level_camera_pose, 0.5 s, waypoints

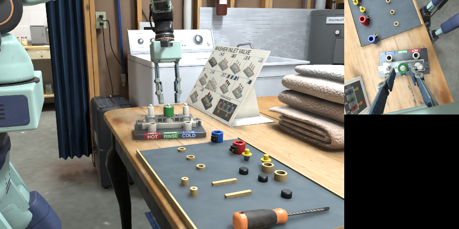R -11 231 1122, 7 97 -23, -96 0 -27, 43. Camera 1112, 0 25 97, 100 0 0
R497558531507597477404500473043

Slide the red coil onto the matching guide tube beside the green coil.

R527552496502600490405499470048
